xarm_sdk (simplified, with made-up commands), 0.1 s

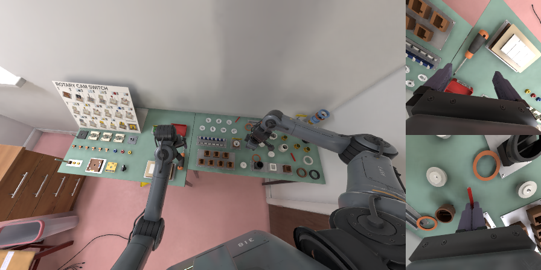R 366 -366 33, 0 0 -100, -69 72 0, 6. L 461 46 126, 0 0 -100, 0 100 0, 94. Base. Camera 215 -19 820, 37 -13 -92, -33 -94 0
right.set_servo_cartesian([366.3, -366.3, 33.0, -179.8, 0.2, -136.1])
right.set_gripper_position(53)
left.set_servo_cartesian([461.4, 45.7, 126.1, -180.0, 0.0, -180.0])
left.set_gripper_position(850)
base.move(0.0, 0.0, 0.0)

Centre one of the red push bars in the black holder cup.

right.set_servo_cartesian([348.6, -377.1, 50.1, -179.8, 0.1, -156.4])
right.set_gripper_position(0)
left.set_servo_cartesian([461.1, 45.7, 126.0, -180.0, 0.0, -180.0])
base.move(0.0, -0.1, 0.0)
